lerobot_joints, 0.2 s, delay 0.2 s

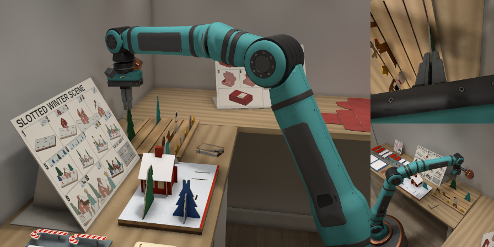R joints 13 24 70 -1 88 63, 864 -192 141, -5 -1 -100, 97 25 -5, 3. Base. Camera 104 933 548, 41 -85 -33, -90 -43 0
{"j1.pos": 13.1, "j2.pos": 23.9, "j3.pos": 70.4, "j4.pos": -1.1, "j5.pos": 88.1, "j6.pos": 62.6, "grip.pos": 2, "forward.pos": 0.0, "left.pos": 0.0, "turn_left.pos": 0.0}

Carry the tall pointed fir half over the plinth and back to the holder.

{"j1.pos": 12.9, "j2.pos": 23.7, "j3.pos": 67.6, "j4.pos": -1.3, "j5.pos": 90.8, "j6.pos": 62.3, "grip.pos": 0, "forward.pos": -0.1, "left.pos": 0.2, "turn_left.pos": 0.0}
